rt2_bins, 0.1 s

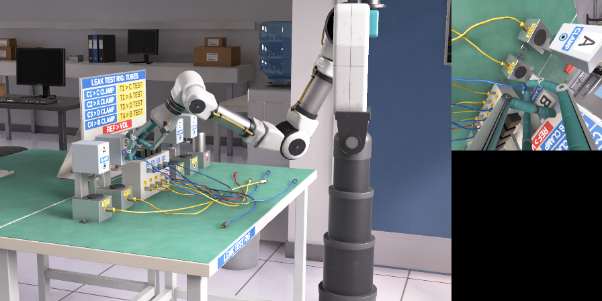R 660 -82 165, 66 -10 -74, 74 -12 67, 37, tips 0 53 154, 13 -3 199, -7 5 200. Base. Camera -22 1854 562, 20 -96 -18, -98 -20 0

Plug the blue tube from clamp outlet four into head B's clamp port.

0 128 128 128 128 128 128 202 128 128 128 128 128 128 128 128 128 128 128 128
